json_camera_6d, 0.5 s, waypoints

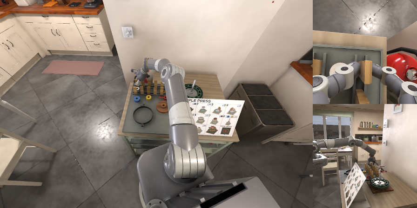R -188 -213 1167, -46 37 80, 6 -89 45, 10, tips 0 -17 175, 30 106 171, 0 16 177, -30 106 171. Base. Camera 907, 0 -58 -81
{"arm": {"position": [-0.188, -0.213, 1.167], "rotation": [-0.883, -0.260, -0.390, 0.064, -0.891, 0.450], "gripper": 0.010, "thumb": [0.000, -0.017, 0.175], "index": [0.030, 0.106, 0.171], "middle": [0.000, 0.016, 0.177], "ring": [-0.030, 0.106, 0.171]}, "base": [0.000, 0.000, 0.000]}

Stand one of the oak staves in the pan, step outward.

{"arm": {"position": [-0.177, -0.266, 1.092], "rotation": [-0.883, -0.270, -0.383, 0.078, -0.891, 0.448], "gripper": 0.000, "thumb": [0.000, -0.001, 0.167], "index": [0.030, 0.097, 0.175], "middle": [0.000, -0.011, 0.164], "ring": [-0.030, 0.099, 0.174]}, "base": [0.000, 0.000, 0.000]}
